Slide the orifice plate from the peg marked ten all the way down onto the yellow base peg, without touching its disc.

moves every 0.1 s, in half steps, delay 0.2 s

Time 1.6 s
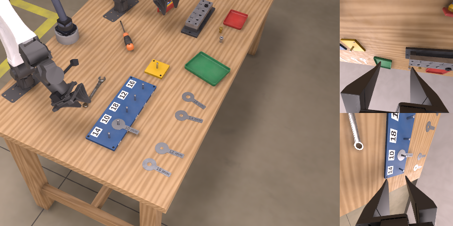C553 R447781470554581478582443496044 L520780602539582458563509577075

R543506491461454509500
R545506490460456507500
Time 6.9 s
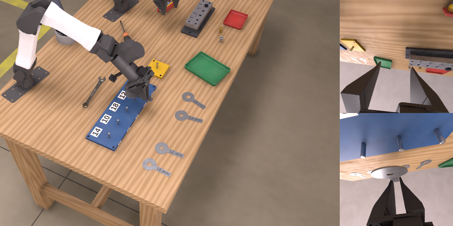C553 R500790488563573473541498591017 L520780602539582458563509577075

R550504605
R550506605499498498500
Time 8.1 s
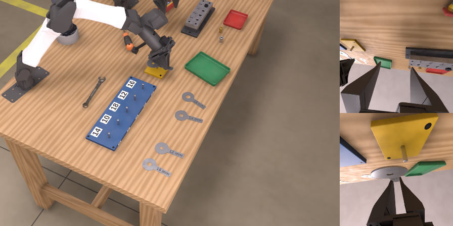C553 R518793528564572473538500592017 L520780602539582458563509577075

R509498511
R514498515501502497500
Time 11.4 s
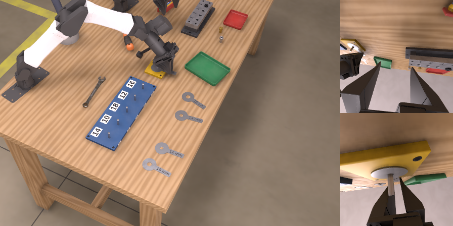C553 R522805533563573473540500592017 L520780602539582458563509577075

R500510500502500499500
hold
R499512505
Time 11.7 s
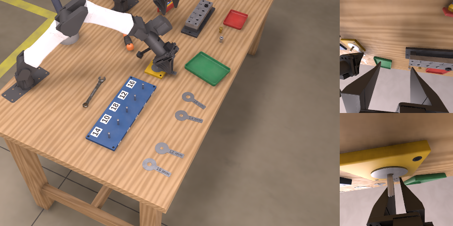C553 R522805533563573473540500592017 L520780602539582458563509577075

R499512505501498502515
R500508500
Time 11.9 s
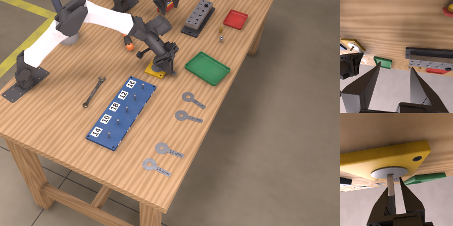C553 R522805533564572473540499592017 L520780602539582458563509577075

R500502500
R499500503500500500500
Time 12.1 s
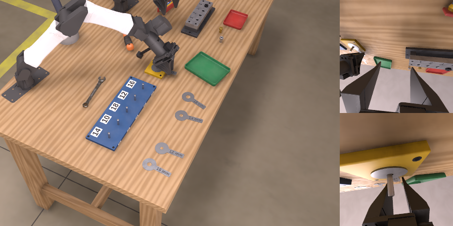C553 R522805533564573473539499592032 L520780602539582458563509577075

R499500503
R497492499
R494482501
R489464502
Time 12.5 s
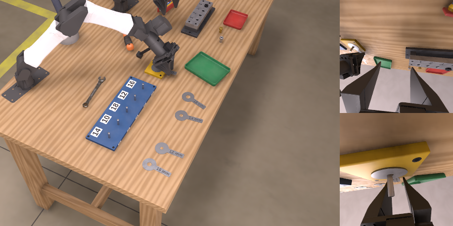C553 R522805534564573474539499592032 L520780602539582458563509577075

R485450506
R480440509
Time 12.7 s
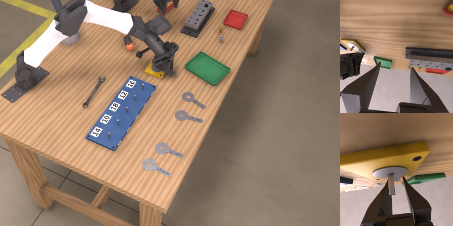C553 R521804534563573474539499592032 L520780602539582458563509577075

R475440508
R465440504
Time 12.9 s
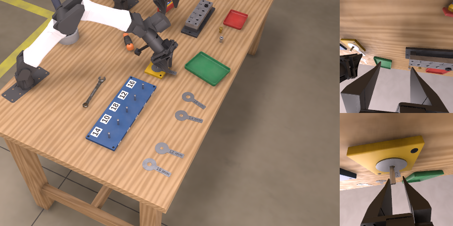C553 R519800534563573473539500592032 L520780602539582458563509577075

R453442500
R436440498
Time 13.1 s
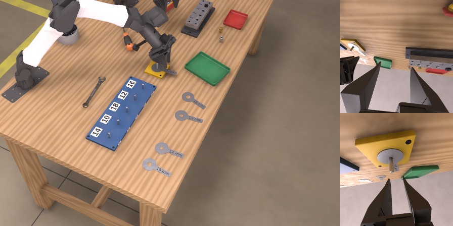C553 R517795535564573474539499592032 L520780602539582458563509577075

R425440495
R428448496
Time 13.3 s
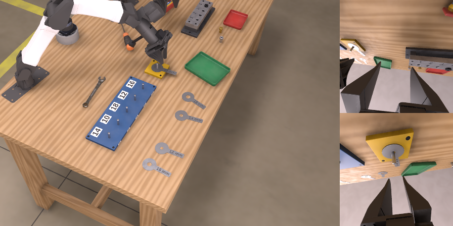C553 R513789535564572474539499592032 L520780602539582458563509577075

R440456496
R455470499
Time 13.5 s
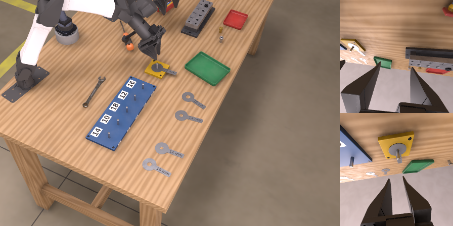C553 R506784534564572474539499592032 L520780602539582458563509577075

R468480498
R481488500
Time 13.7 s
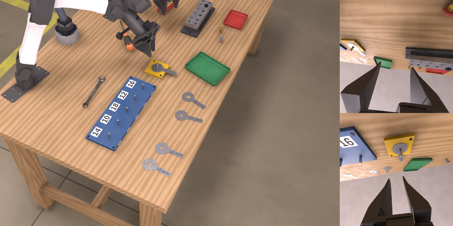C553 R501780534564572474539499592032 L520780602539582458563509577075

hold
hold
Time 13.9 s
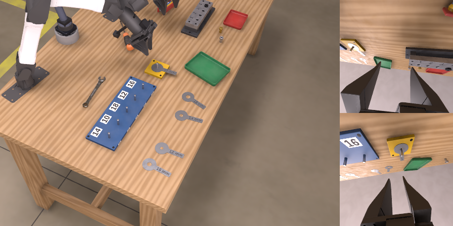C553 R499779534564573474539499592032 L520780602539582458563509577075

hold
hold
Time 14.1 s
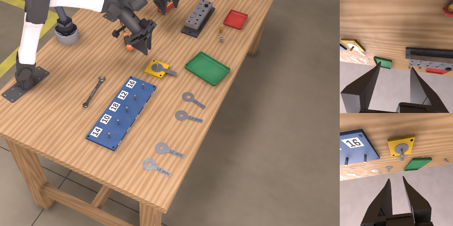C553 R498778534564573474539499592032 L520780602539582458563509577075

R496496500
hold
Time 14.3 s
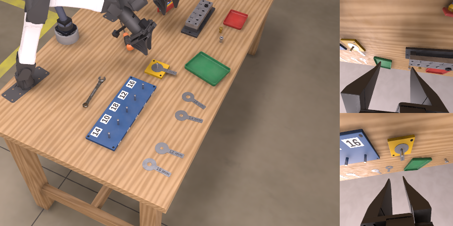C553 R498778534563573474539499592032 L520780602539582458563509577075

hold
hold
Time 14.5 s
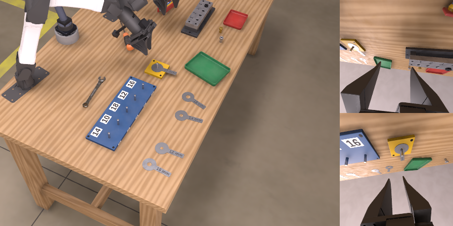C553 R498778534563573474539499592032 L520780602539582458563509577075

hold
hold
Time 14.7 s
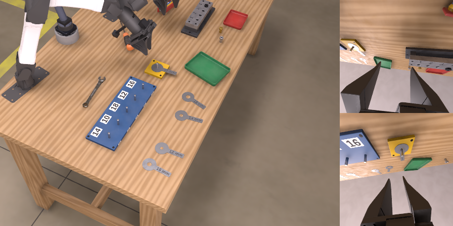C553 R498778534563573474539499592032 L520780602539582458563509577075

done
